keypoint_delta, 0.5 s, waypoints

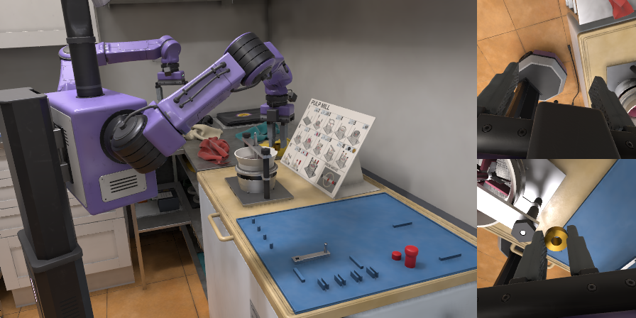R 108 354 1188, 0 100 0, 88 0 -47, 28. L -268 275 1535, 0 100 0, 99 0 -14, 94. Base. Camera 567, -1 32 95, 100 5 0

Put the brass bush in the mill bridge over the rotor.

R449457597523499474478499524 L500500500 B500500500
